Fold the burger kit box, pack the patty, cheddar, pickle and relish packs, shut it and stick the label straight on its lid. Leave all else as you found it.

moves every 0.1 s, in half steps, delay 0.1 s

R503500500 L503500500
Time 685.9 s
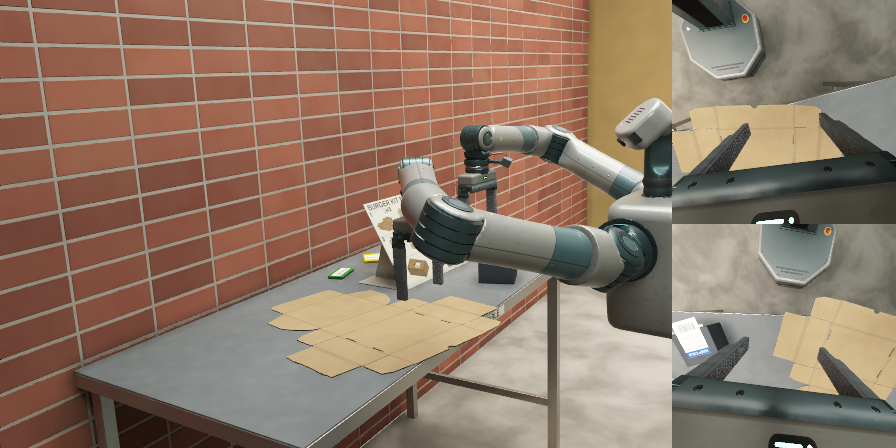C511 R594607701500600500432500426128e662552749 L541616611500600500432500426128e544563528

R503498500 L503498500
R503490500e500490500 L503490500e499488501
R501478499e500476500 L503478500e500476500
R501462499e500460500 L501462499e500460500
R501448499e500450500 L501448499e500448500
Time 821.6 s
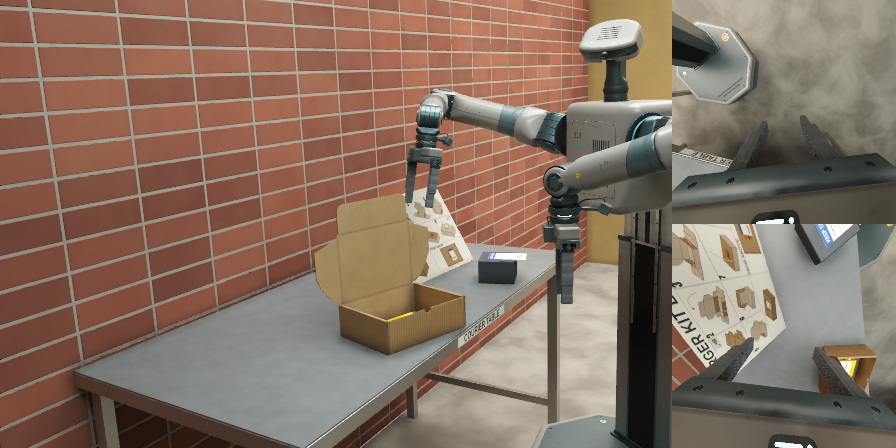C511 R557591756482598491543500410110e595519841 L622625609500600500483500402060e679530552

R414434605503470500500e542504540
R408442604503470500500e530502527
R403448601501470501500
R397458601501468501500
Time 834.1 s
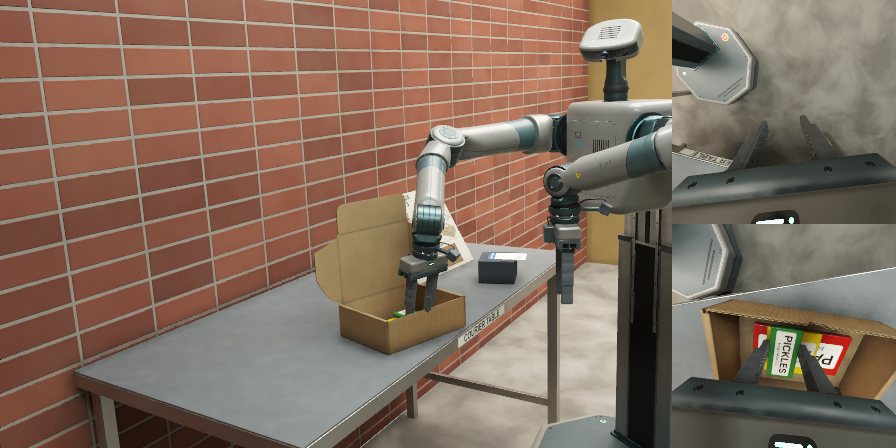C511 R544649659489598515420500440054e575546721 L622625609500600500483500402060e679530552

hold
hold
R501492501
R501454501
R503410503e496432514
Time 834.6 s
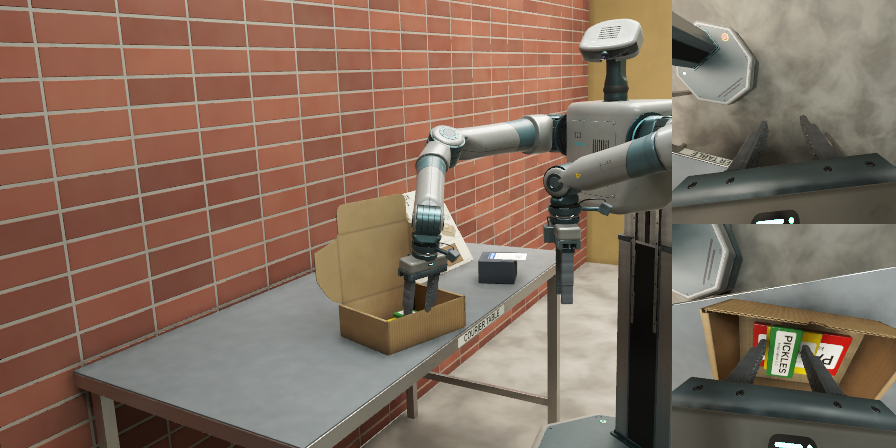C511 R544650659489598515420500440065e575546721 L622625609500600500483500402060e679530552

R504374507e495410521
R509358513e497396530
R528364534500496500500e493392546
R544374557503494500500
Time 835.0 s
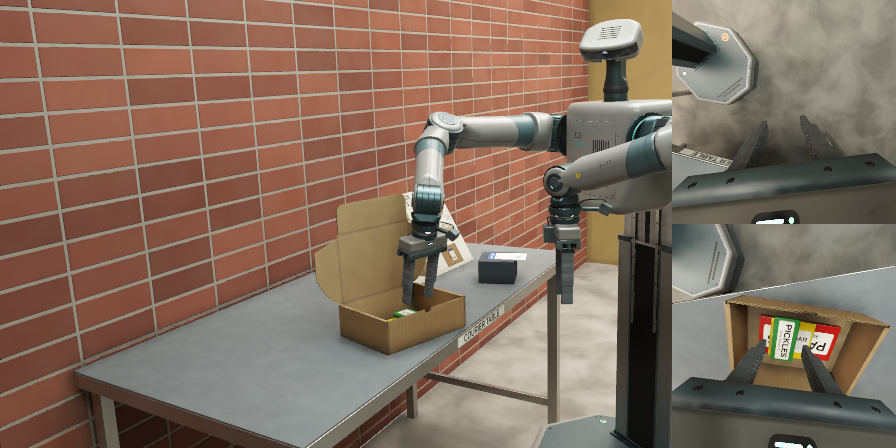C511 R545634659488598515420500440065e574534724 L622625609500600500483500402060e679530552

R555386579503492500500
R559394595504490502500
R557400605504490502500
R554404610504490502500e506402605
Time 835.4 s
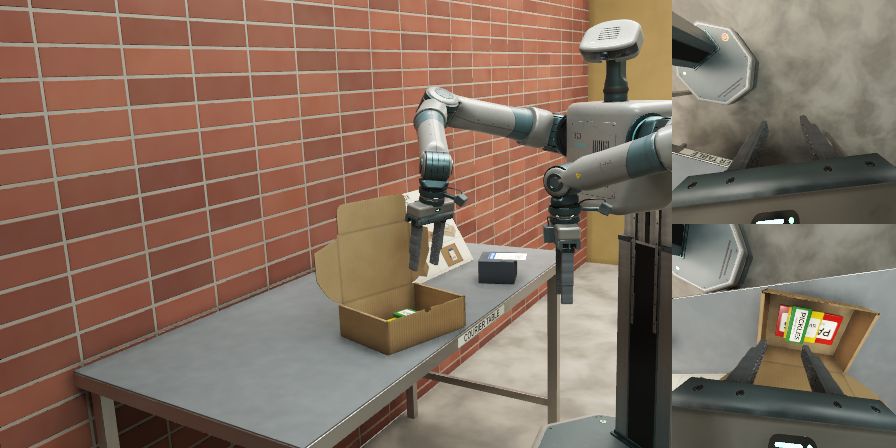C511 R551615669487598515422499437065e573517736 L622625609500600500483500402060e679530552

R548408616503490500500e511406611
R542412621503488500500
R536418629504488502500
R530422632504490502500
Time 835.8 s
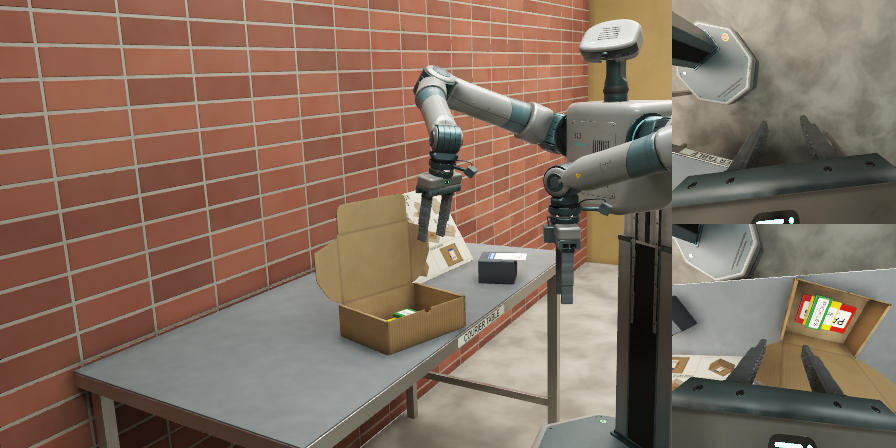C511 R559600686484597516426499433065e574502753 L622625609500600500483500402060e679530552

R524428637506490500500
R517434641506490500500
R510440645506490500500e532464643
R503444646504490502500e538472646
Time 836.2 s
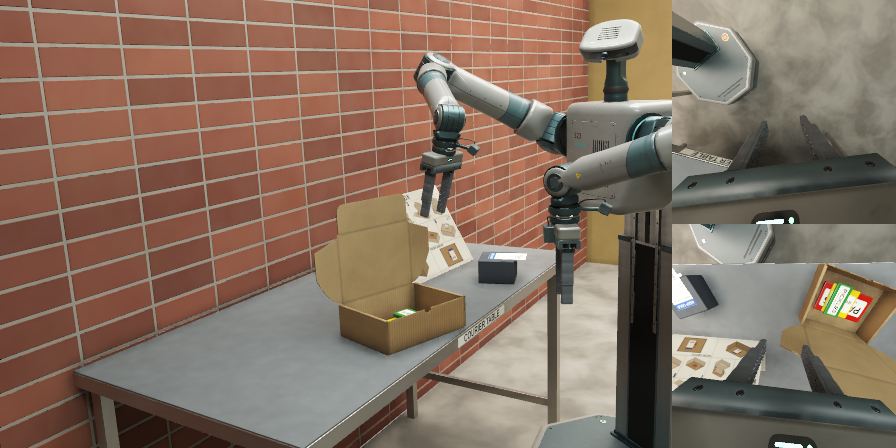C511 R562589706482597516430499428065e577492774 L622625609500600500483500402060e679530552

R498450647504490502500e543482649
R494456648504490502500e546494652
R488462651504490502500e550506651
R484468652503492500500e553518651
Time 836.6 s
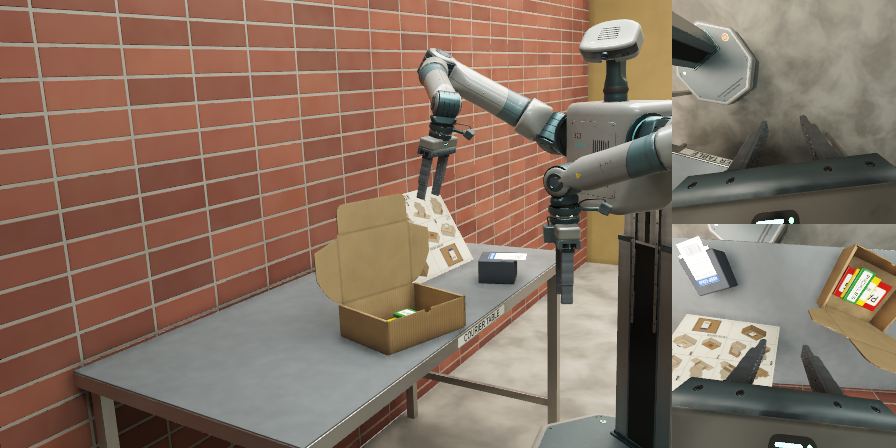C511 R562580728480597517434499424065e584489797 L622625609500600500483500402060e679531552

R481476652503492500500e558528647
R478482652504492502500
R477488653504492502500e558564642
R474494653503492503500e558582639
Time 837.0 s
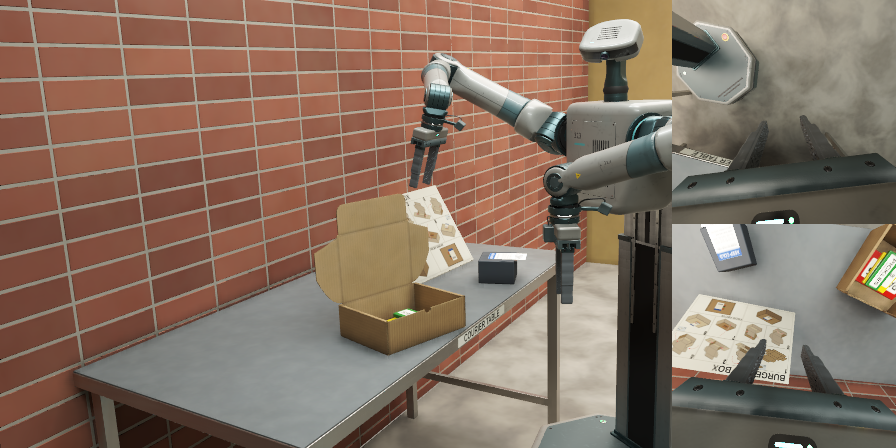C511 R559575751479596516438500421065e592492821 L622625609500600500483500402060e679530552

R472500654503494503500
R471504653503494503500
R471510653503494503500
R473516652
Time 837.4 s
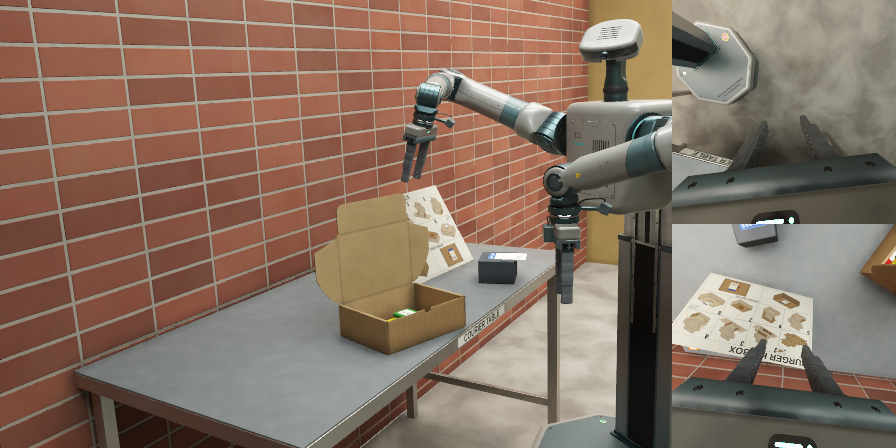C511 R555575774477596516442499419065e602505842 L622625609500600500483500402060e679530552

R473522652504496502500
R474528650504496502500e573586577
R475532649504496502500e572592570
R477538650503496503500e573596563
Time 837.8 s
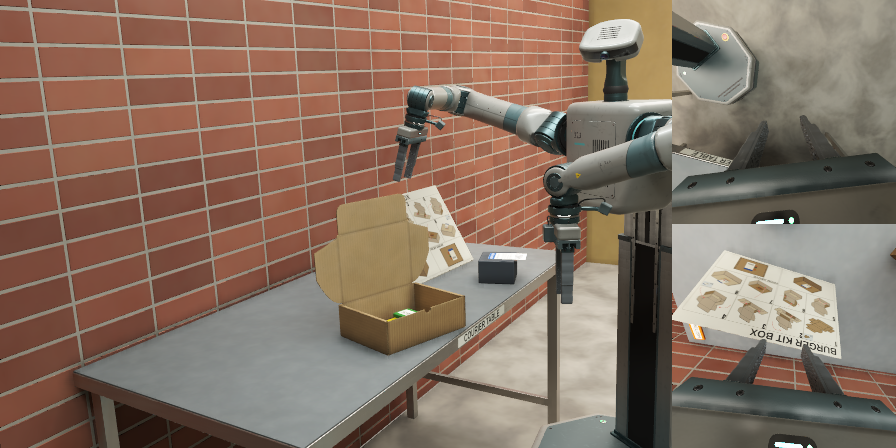C511 R550577797476596516444500417065e613519857 L622625609500600500483500402060e679530552

R480542650e571596555
R484548649501498501500
R487552647503498500500
R490556644504498502500
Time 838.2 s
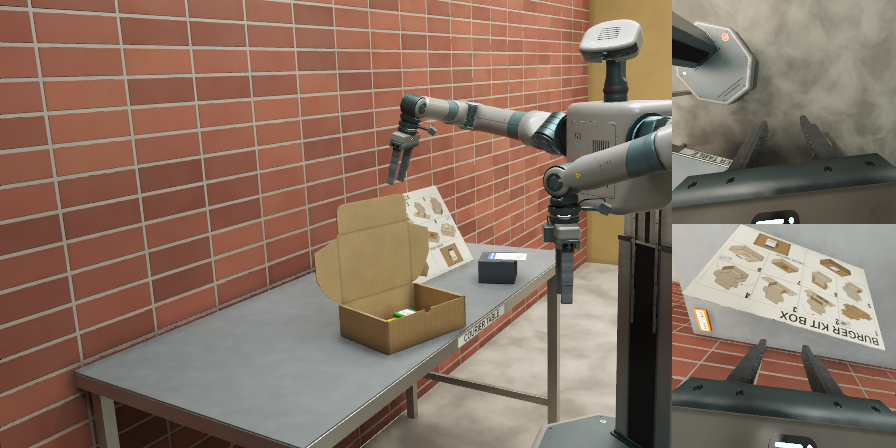C511 R547583819475595516446499416065e625534866 L622625609500600500483500402060e679531552

R494560643504498502500
R499564642
R504568642501498501500
R510572639
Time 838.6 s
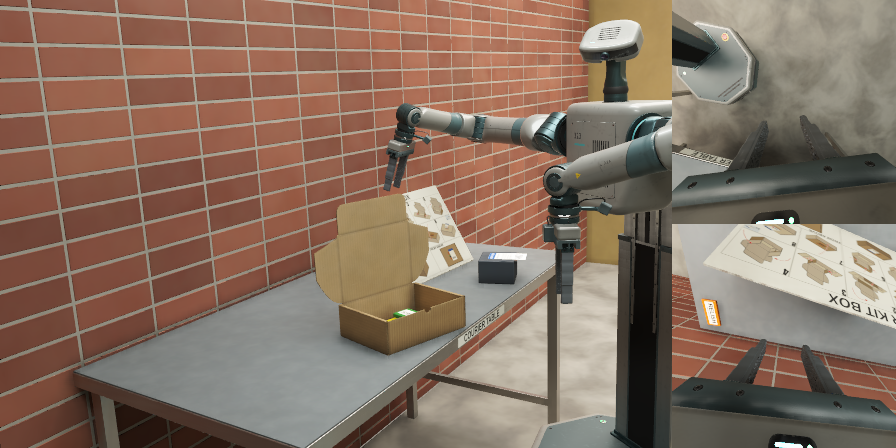C511 R545593844474595516447500415065e637549872 L622625609500600500483500402060e679531552

R516576637e563566513
R519576634
R523580630
R529584627
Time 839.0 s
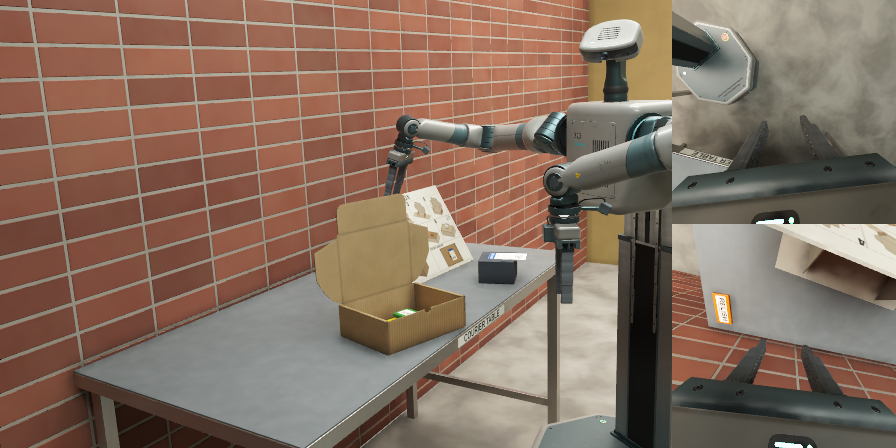C511 R546603862474595515448499415065e644556873 L622625609500600500483500402060e679530552

R536586624e556552503
R542586621503500503500e555552501
R548588619e554550500
R552590615e552546498
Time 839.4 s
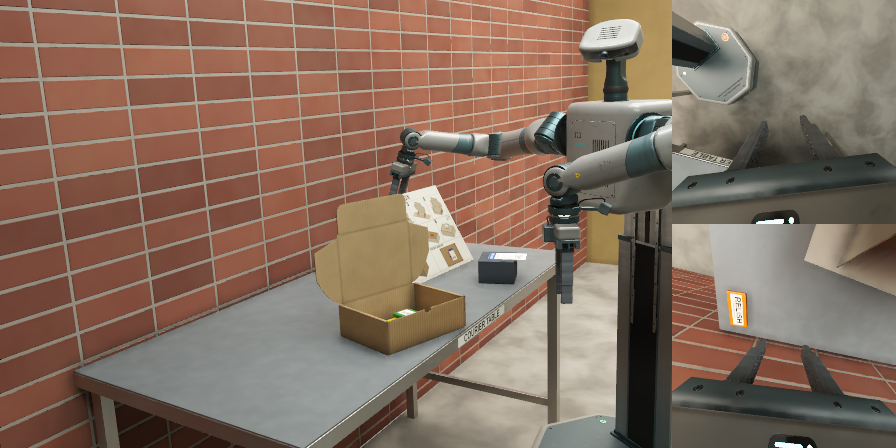C511 R552617884474595516448499415065e655566874 L622625609500600500483500402060e678530552

R560592611e550540498
R564592607e548540497
R571592603e547540495
R573586596e546538494
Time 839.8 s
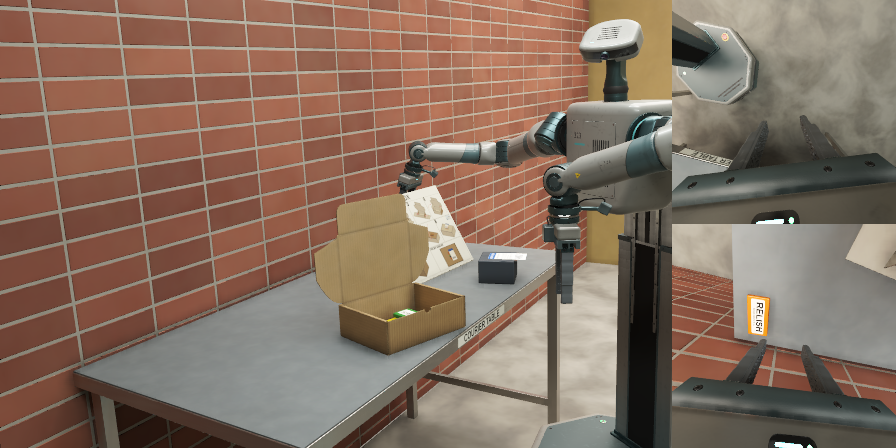C511 R559629899473595516448499415065e661570874 L622625609500600500483500402060e678530552

R556564568e533528495
R535538541e519516497
R515516516e507506499
R507506505501500499500e500502500
